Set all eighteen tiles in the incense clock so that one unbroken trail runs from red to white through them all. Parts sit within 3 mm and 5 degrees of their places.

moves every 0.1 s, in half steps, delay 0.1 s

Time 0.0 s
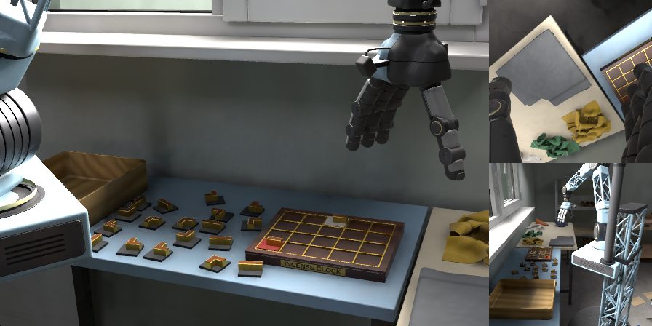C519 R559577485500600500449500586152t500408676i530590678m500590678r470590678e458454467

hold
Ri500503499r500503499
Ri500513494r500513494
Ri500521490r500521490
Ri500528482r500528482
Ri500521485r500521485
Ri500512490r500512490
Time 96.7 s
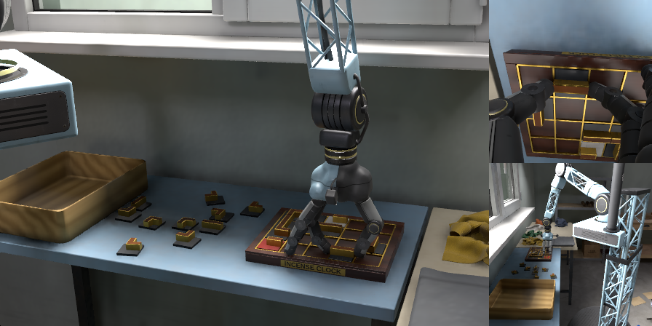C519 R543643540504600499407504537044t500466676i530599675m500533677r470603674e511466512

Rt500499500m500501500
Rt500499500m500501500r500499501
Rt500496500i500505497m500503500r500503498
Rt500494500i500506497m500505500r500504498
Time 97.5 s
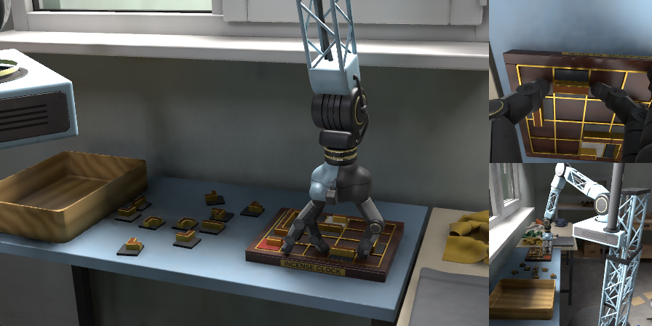C519 R543644540504600499407504537055t500460676i530606671m500538678r470606671e511466512

Ri500514490r500512491
Ri500509492r500511491
Ri500506495r500509493
R500498500i500504496r500506495
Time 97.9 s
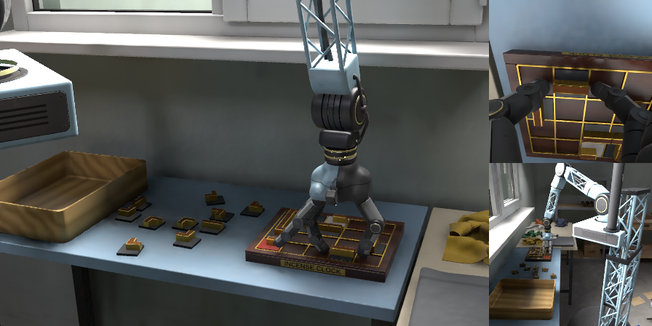C519 R543644540504600499407504537055t500460676i530621661m500538678r470620661e511466512

R500486500
R496474502i500504496
R477470512500506500500i500505496
R452474527500514500500t500501500i500504497m500497499
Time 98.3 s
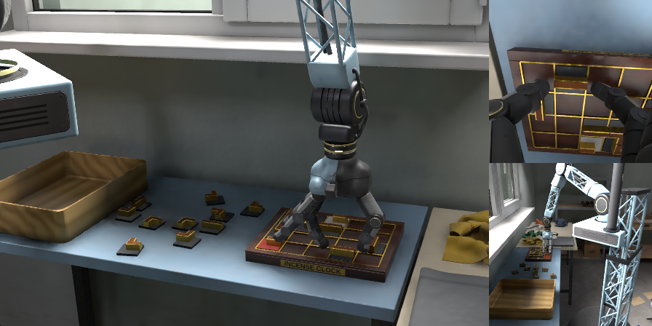C519 R543640540504600499407504538055t500460676i530621660m500538679r470624658e510464512

R423482548500522500500t500505500m500494499
R403488562499528502500t500508500m500491500
R395494564499530502500t500511500m500495500
R395496564499530502500t500505500m500496500
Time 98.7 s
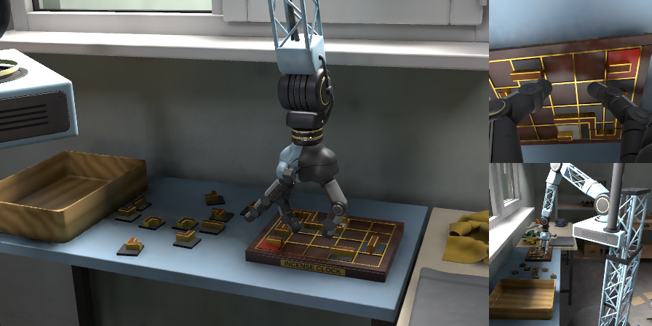C519 R526636551503600499415504553045t500464676i530623658m500532678r470624657e501457525

R395496564500530500500t500505500m500496500
R395496564500530500500t500501500
R395500564501528503500t500504499i500499501m500492498r500498502
R395502564501528503500t500502500i500502498m500498500r500500499
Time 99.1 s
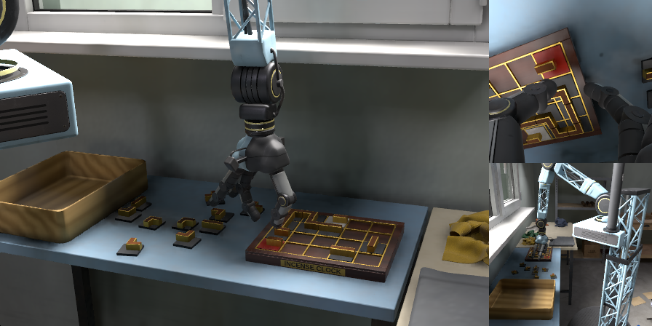C519 R503636564503600498430503571035t500470676i530623658m500528678r470624657e486453547

R396506562499530502500t500503499i500501499m500496499r500499500
R395508564500530500500t500500501i500502498m500502501r500502498
R395514564500530500500i500503497r500503497
R400516559499528502500i500503497r500503497
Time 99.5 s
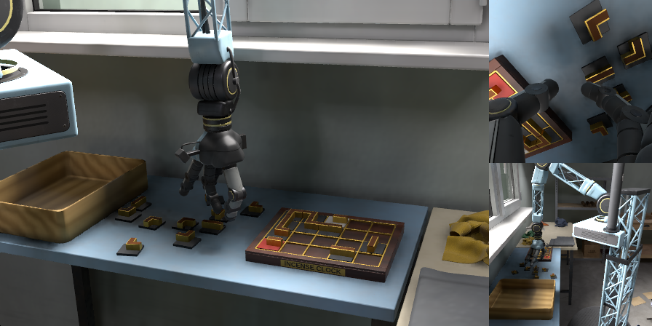C519 R481637578502600498447503585030t500471675i530622659m500525677r470620661e469453564

R413516553499524502500r500505496
R430514544502520501500r500503497
R449510531502514501500r500503497
R468506518502510501500r500505496
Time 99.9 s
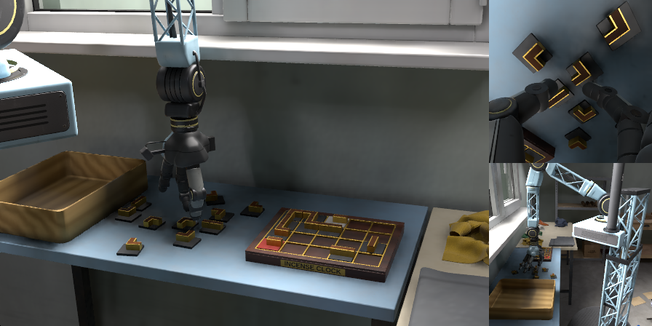C519 R464640589501600498463503593032t500471676i530622659m500526678r470621661e454456576

R485504510r500505496
hold
hold
R501498498
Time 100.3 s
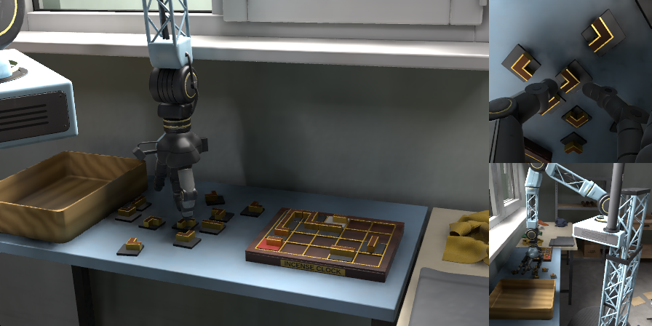C519 R461641591501600498466502594032t500471676i530622659m500526678r470624658e451457579

hold
hold
R501504503
R501508505497498501500
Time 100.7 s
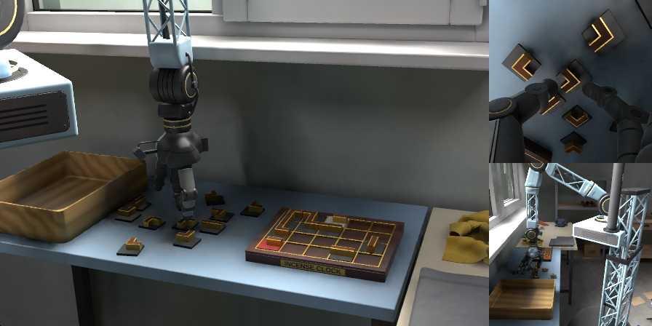C519 R461641591501600498466502594032t500471676i530622659m500526678r470624657e451457578

R501514505
R501518503500498500500
R500522500
R500522500
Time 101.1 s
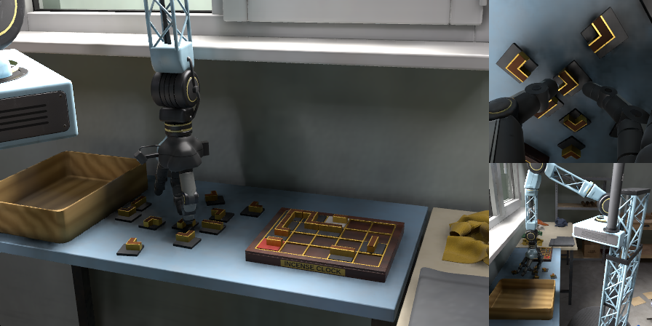C519 R461644591501600497464503593032t500471676i530622659m500526678r470625657e451460580

R500518500
R500510500t500503500i500503498m500499500
Rt500506500m500495500
hold
